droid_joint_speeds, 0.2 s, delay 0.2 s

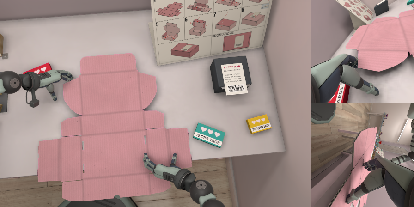R joints 104 63 35 108 -5 -25 -173, 459 -190 810, 65 35 -68, -44 90 5, 81, tips 10 -12 102, 16 89 104, 3 90 105, -11 90 102. L joints 115 20 -4 82 -32 -10 -25, 580 227 821, -11 -28 -95, -93 37 -1, 80, tips 13 7 104, 18 -86 105, 3 -86 105, -10 -86 102. Torso joints 686. Base. Camera 387 -186 1785, 25 8 -97, 32 -95 1

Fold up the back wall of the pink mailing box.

[0.00, 0.00, 0.00, 0.00, 0.00, 0.00, 0.00, 0.08, 0.006, 0.004, 0.003, 0.000, 0.000, 0.000, 0.000, 0.000, 0.000, 0.000, 0.000, 0.000, 0.62, -0.09, -0.16, 0.53, -0.02, -0.11, -0.11, 0.01, 0.000, 0.000, 0.000, 0.000, 0.000, 0.000, 0.000, 0.000, 0.000, 0.000, 0.000, 0.000, -0.001, 0.000, 0.000, 0.00]
